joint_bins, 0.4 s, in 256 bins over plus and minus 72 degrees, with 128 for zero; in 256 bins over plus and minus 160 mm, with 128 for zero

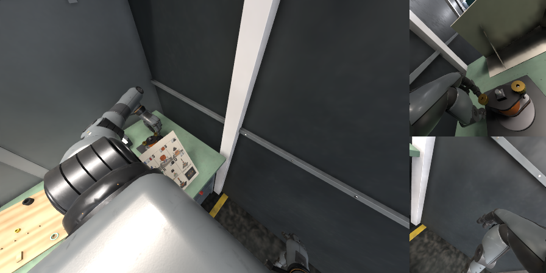R joints -47 17 -28 123 -22 -39 30, 294 -198 834, 1 1 -100, 100 0 1, 96, tips 17 -13 122, 29 106 123, 6 107 125, -18 107 121. L joints 3 60 12 48 96 -96 -114, 334 631 904, 3 -6 -100, -31 95 -6, 11, tips 17 -30 123, 26 -71 126, 6 -44 75, -13 -40 66. Torso joints 795. Base. Head 40 52. Camera 110 48 1543, 48 40 -78, 64 -77 0

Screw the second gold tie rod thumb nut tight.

129 128 128 128 128 128 128 255 128 128 128 128 128 128 128 128 128 128 128 128 122 128 131 132 130 128 128 36 128 133 129 129 129 128 128 128 128 128 128 128 128 128 128 128 128 128
